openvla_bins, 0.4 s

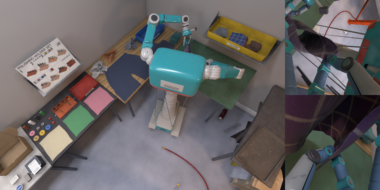R 533 -401 1722, -63 -37 68, 70 -66 28, 0, tips 0 -4 124, 77 0 122, 0 4 127, -75 0 122. L 441 -496 1504, 29 88 39, 68 9 -72, 0, tips 0 -2 122, 83 0 119, 0 -8 128, -85 0 117. Base. Camera 2350, -8 -45 -89

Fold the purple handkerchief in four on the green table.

127 124 127 119 137 127 0 128 128 128 127 128 128 128 128 128 128 128 128 123 131 127 132 127 128 0 128 128 128 128 128 128 128 128 128 128 128 128 128 128 128
